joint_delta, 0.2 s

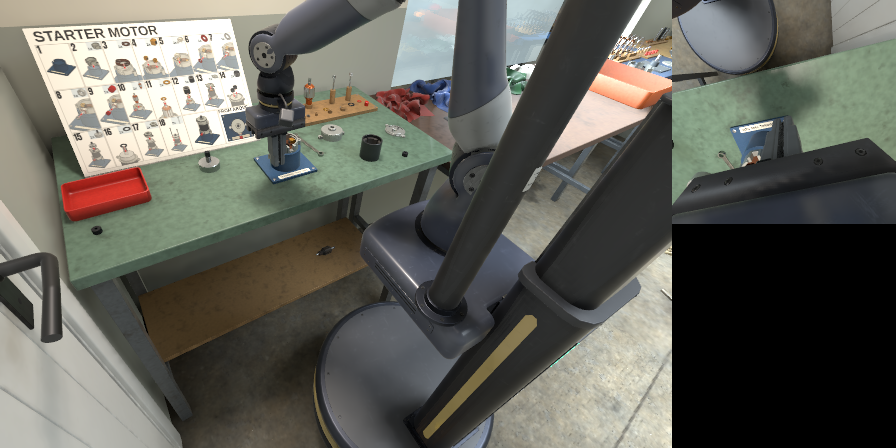R joints -41 28 96 1 56 -146, 366 268 933, -1 1 -100, -11 99 1, 4. Torso joints 482. Base. Camera -227 519 1353, 59 -43 -69, -51 -85 9

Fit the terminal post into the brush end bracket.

R560469499499533461496 B500500500
